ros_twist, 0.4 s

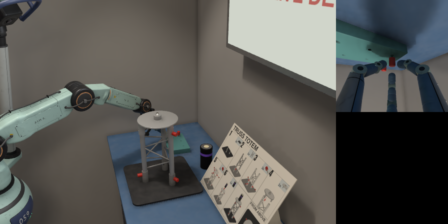R 519 634 65, 43 47 -77, -37 87 32, 28, tips 0 -22 146, 19 11 147, -19 11 146. Base. Camera 757 -902 858, -14 91 -40, 99 13 -4

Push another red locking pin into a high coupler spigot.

twist: {linear: {x: 0.000, y: 0.001, z: -0.028}, angular: {x: 0.00, y: 0.00, z: 0.00}}
gripper: {position: 0.028}
thumb: {thumb_x: 0.000, thumb_y: 0.000, thumb_z: 0.000}
index: {index_x: 0.000, index_y: 0.000, index_z: 0.000}
middle: {middle_x: 0.000, middle_y: 0.000, middle_z: 0.000}
cmd_vel: {linear: {x: 0.000, y: 0.000}, angular: {z: 0.000}}
